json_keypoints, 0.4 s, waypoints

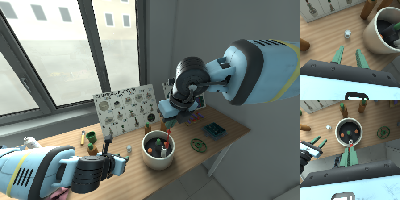R 467 -74 290, 23 10 -97, 39 -92 0, 5. L 455 130 90, 62 -19 -76, -28 -96 1, 38. Base. Camera 190 1 566, 86 0 -52, 0 -100 0
{"right": {"points": [439.4, -85.8, 406.4, 462.6, -62.4, 290.4, 472.2, -85.0, 290.3]}, "left": {"points": [380.9, 152.9, 181.9, 447.0, 102.5, 90.7, 463.2, 158.0, 90.1]}, "base": [0.0, 0.0, 0.000]}

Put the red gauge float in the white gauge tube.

{"right": {"points": [436.4, -85.3, 405.8, 460.1, -63.9, 289.7, 467.9, -82.5, 289.7]}, "left": {"points": [384.8, 171.6, 176.2, 450.9, 121.3, 84.9, 467.2, 176.7, 84.4]}, "base": [0.0, -0.1, -0.001]}
